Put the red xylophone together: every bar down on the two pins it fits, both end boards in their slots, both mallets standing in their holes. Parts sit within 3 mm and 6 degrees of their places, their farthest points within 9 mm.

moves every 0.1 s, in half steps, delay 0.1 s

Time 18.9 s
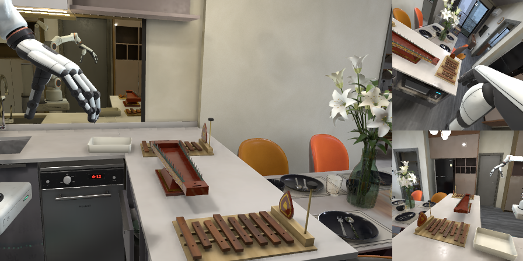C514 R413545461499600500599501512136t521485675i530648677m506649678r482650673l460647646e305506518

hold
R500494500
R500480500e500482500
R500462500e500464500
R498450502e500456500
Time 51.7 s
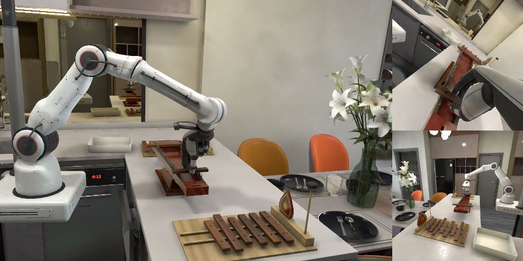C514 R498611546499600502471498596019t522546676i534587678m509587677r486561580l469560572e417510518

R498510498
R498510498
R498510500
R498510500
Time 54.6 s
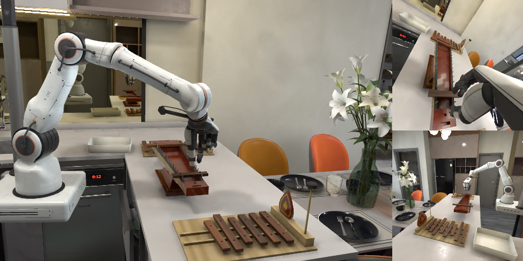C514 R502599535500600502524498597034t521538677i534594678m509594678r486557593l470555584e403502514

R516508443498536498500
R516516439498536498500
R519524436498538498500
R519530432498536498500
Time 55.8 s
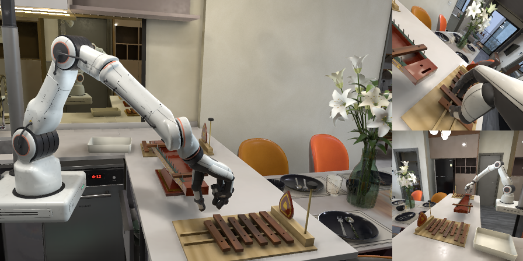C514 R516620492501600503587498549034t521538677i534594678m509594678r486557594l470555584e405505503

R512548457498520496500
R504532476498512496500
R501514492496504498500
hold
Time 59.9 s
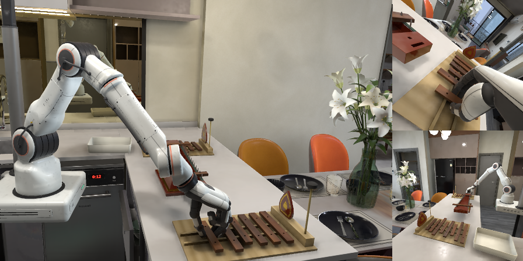C514 R516639482503600501594497533019t522546676i533587678m509586678r486557590l470556581e411510498

R495444506500482500500r499501496l500501497
R493422513500472500500r499501496l500501497
R492414523500466500500r500501496l500501497
R489420533500466502500
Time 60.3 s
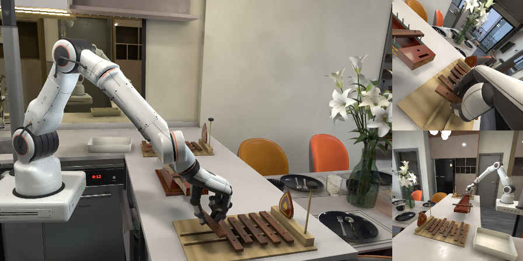C514 R515626484503600501588497548019t521546676i533587678m508586678r486558584l470558576e408507499

R486430541500464502500t502525491m500488494r500501497l500501497
R483438549500464502500
R480448556502464502500
R477454564502464502500r499502499
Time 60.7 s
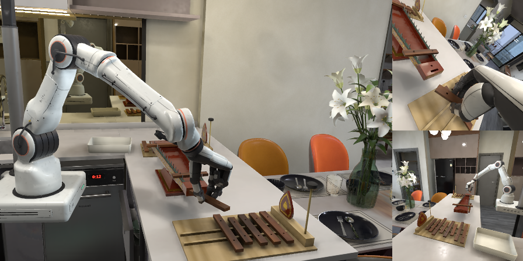C514 R513613491502600501574498567019t521546676i533587678m509586677r486559581l469559573e404505502

R477460570502464502500
R476466576502464502500
R474472582502462502500
R471478586502462502500
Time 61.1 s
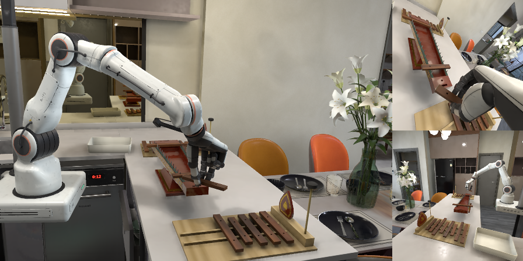C514 R508604508501600501551498586019t521546676i533587678m509586677r486560580l469559573e403503506

R469484589502464502500
R468488593502464502500
R468492597502464500500
R468496601504464500500
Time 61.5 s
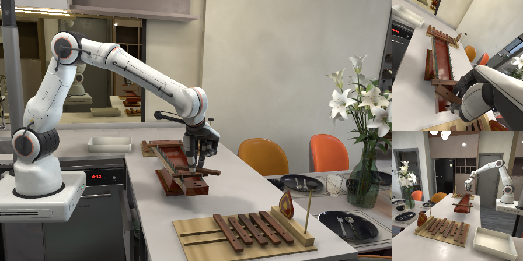C514 R502601525501600501530498595019t521546676i533587678m509586677r486560580l469559573e402502511

R466500601504464502500
R465504603502466502500
R465506603502466500500
R464506601504466500500
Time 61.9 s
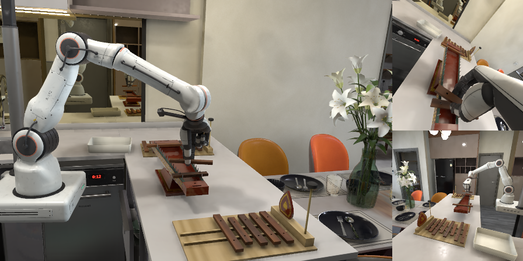C514 R496601546500600502504498600019t521546676i533587678m509586677r486560580l469559573e403502517

R466510599504468500500
R468514597502470502500
R472518582502474502500t501526491r500501499
R480520554504482500500
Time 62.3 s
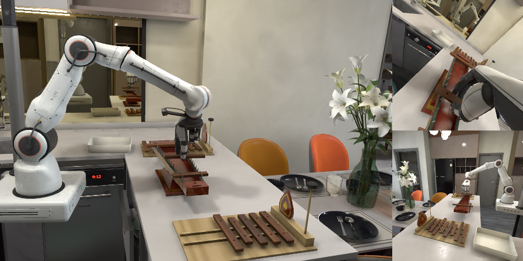C514 R489604568499600502479498598019t521546676i533587678m509586677r486560580l469559573e405503524

R487516527504490500500
R495508510
R498500500
hold
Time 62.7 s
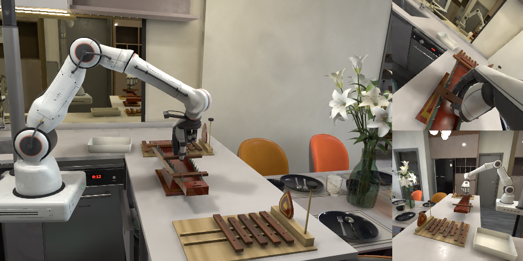C514 R486607576498600503470497595019t521546676i533587678m509587677r486561580l469559572e408505527

hold
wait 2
R498498496
R499498494
hold
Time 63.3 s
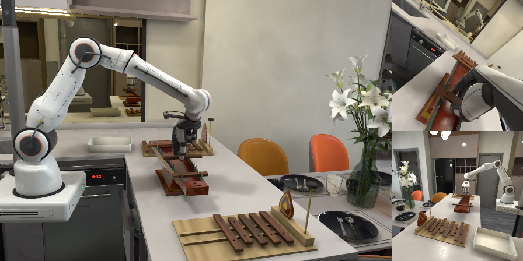C514 R486607576498600503470496595019t521546676i533587678m509587677r486561580l469559572e408505527

hold
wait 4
R498500500498500500500
R498504502496500500500
R498508504
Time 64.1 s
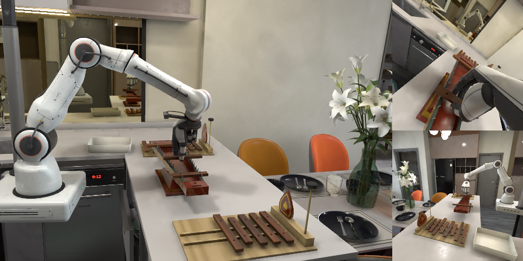C514 R486608575498600503471497596019t521546676i533587678m509587677r486561580l469559572e408505527

R498510502
R496510498
R496508498
R498508498
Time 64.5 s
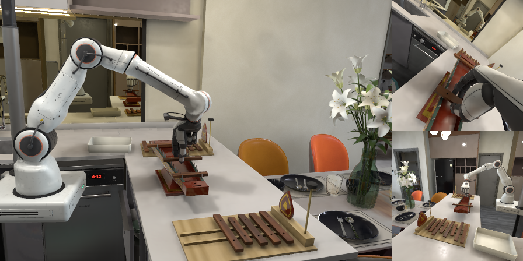C514 R486610576498600501471498596019t521546676i533587678m509587677r486561580l469559572e409505528

R498510498
R498510498
R498508500
R498508500
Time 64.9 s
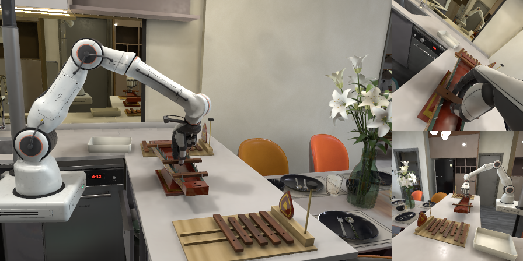C514 R486612576498600502470498596019t521546676i533587678m509587677r486561580l469559572e409506528

R498510500
R498508500
hold
hold
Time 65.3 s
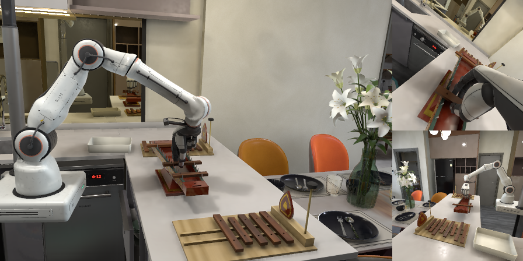C514 R486615576498600502471498596019t521546676i533586678m509586677r486561580l469559572e410506528

hold
Rt501514496i499493498m500493498
Rt500501500i500499500m500499500
Rt500499500i500501500m500501500
Rt500499500i500502500m500502500
Rt500499500i500502500m500502500
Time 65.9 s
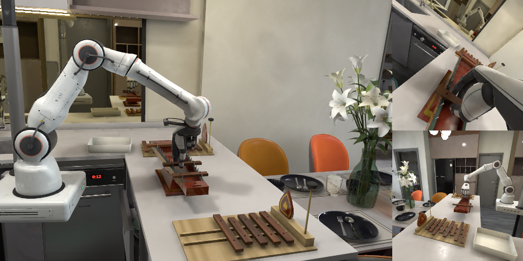C514 R486615576498600502471498596023t521543677i533588678m509588678r486561580l469559572e410506528

R498498498t500499500i500503500m500503500
Rt500496500i500505500m500505500r500499502l500499502
Rt500495500r500499505l500499505
Rt500497500r500498505l501496506
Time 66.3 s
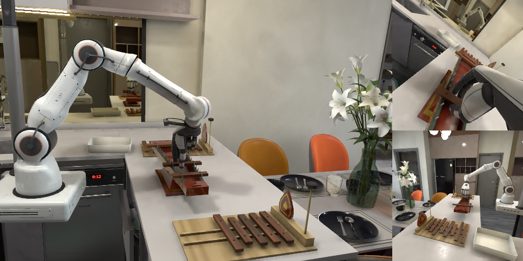C514 R486615576498600502471498596028t521542677i533591678m509591678r486561580l469559573e410506528

Rm500501500r500498509l501498507
R501490494500502500500r500499506l500500505
R504474484500506500500r500501505l500501504
R514460463500512500500r500500503
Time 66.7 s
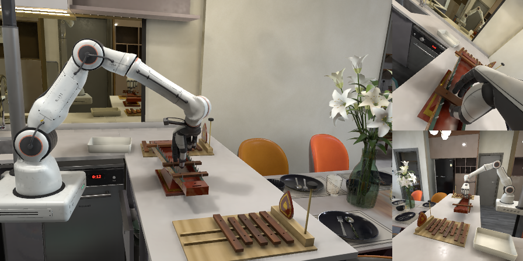C514 R487614575498600502472498596034t521539677i533593678m509594678r486558590l469557581e410506528

R529456435500522500500l501500502
R541462414498530500500r500499502l501499501
R544468404498532500500r500499502l501499501
R544474402498534500500l501499501
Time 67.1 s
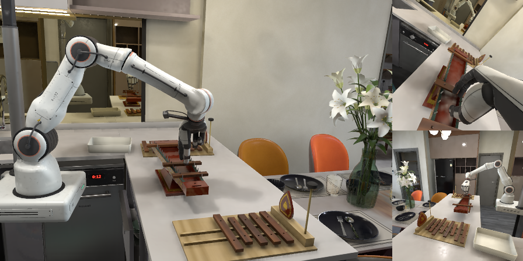C514 R494605561498600501489498599034t521539677i533594678m509594678r486558593l469556584e407504523

R544478402498534498500
R544478402498536498500
R544480402498536498500
R544484404498536498500
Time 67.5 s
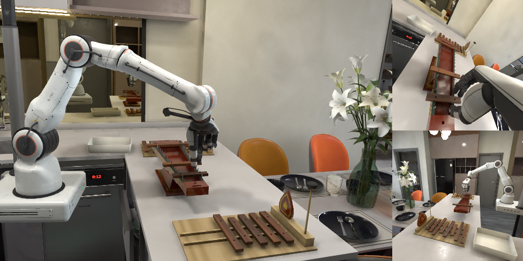C514 R504600540499600502515498599034t521539677i533594678m509594678r486557594l470555584e407504516

R544488404498536498500
R541494410498536498500
R539498412498538498500
R537504417498536498500
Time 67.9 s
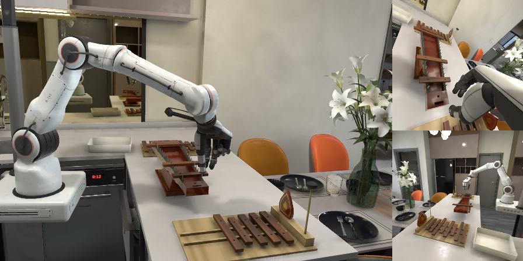C514 R512599522500600502538499592034t521539677i533594678m509594678r486557594l470555584e408505510

R536510423498536498500
R533518429498536498500
R531524433498538498500
R528530439498538498500
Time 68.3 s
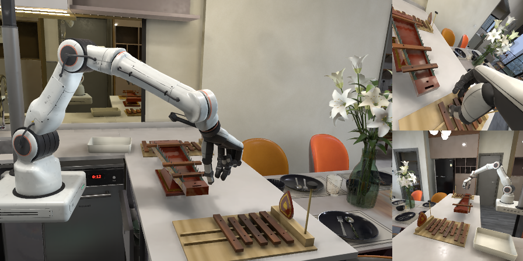C514 R520601505500600502562499578034t521539677i533594678m509594678r486557594l470555584e410507505

R526538446498536496500
R521548452498536496500
R518560460498538498500
R515568467498538498500
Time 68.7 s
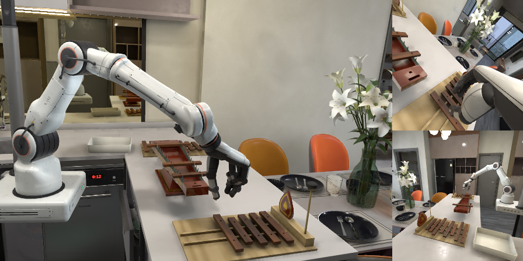C514 R527611491501600502584498555034t521539677i533594678m509594678r486557594l470555584e411509502

R510576477498536496500
R506578484498532496500
R501566494498524498500
R498542500498514498500
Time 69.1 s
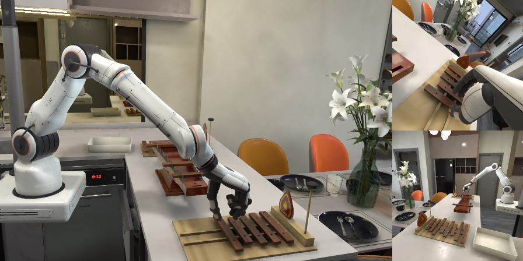C514 R529627486502600502595498532034t521539677i533594678m509594678r486557594l470555584e414511501

R498518504498506498500
hold
R498498504498500500500
hold
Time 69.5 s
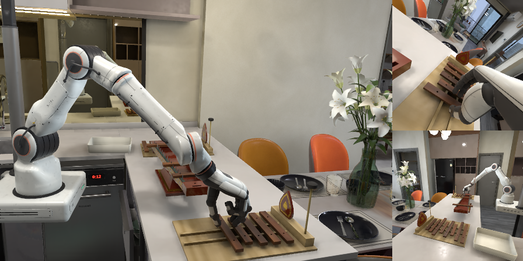C514 R529631486503600501596497528034t521539677i533594678m509594678r486557594l470555584e415512501

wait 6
R498498502
hold
R498498502
hold
hold
hold
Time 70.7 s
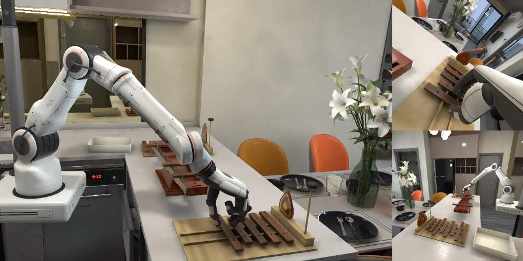C514 R529631486502600501596497528034t521539677i533594678m509594678r486557594l470555584e415511501

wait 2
R498514500
R498528500
R498530500
R498518500500500498500
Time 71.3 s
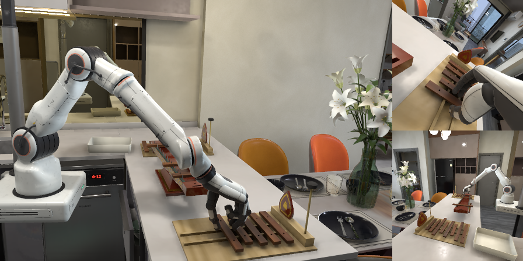C514 R529634486502600501596498528034t521539677i533594678m509594678r486557594l470555584e416513501

R486506497
R477500494
R475496493i501500500
R480498496
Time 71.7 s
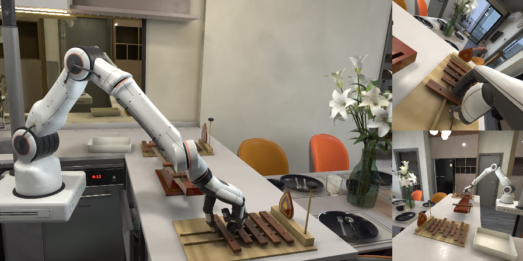C514 R527636486503600501596497528034t521539677i533594678m509594678r486557594l470555584e416513500

R496500500
R512502503
R512508503
R502512502
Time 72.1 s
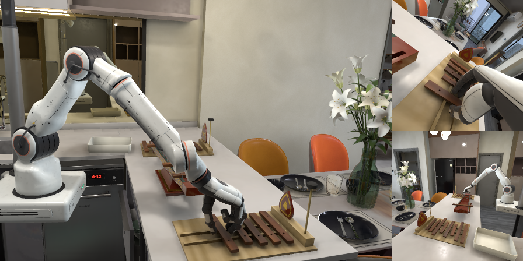C514 R527637485503600501596497528034t521539677i534594678m509594678r486557594l470555584e416512500

R496508502
hold
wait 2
R498498500t501506500i500494500m500495500
Rt501511500m500490500
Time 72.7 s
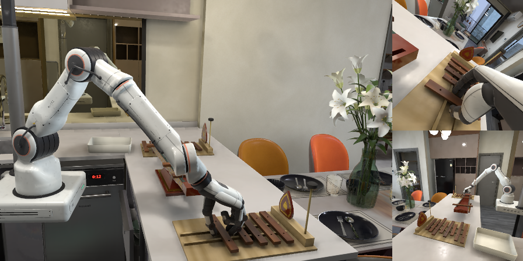C514 R527639486503600501596497528034t521539677i534594678m509594678r486557594l470555584e417513500

Rt500505500i500494500m500495500
Rt500499500i500494500
Rt501509497i499495498m499496498r500500498l500500499
Rt502521494i498491497m499491496r500500496l500500496
